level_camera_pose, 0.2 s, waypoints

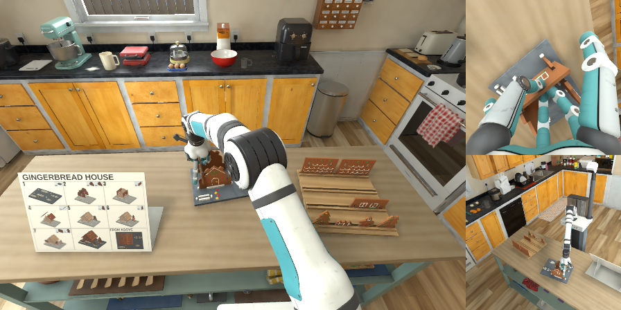R -143 691 697, -4 97 22, 98 -1 21, 3, tips 0 -8 145, 90 -29 145, 6 8 145, -6 8 145, -100 -33 140. Base. Camera 1674, 0 68 73, 100 0 0
R464673424496597522598499521003t500500500i500500500m500500500r500500500l500500500 B500500500

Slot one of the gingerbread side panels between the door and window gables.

R464673424496597522598499521011t500525480m489480484r511480484
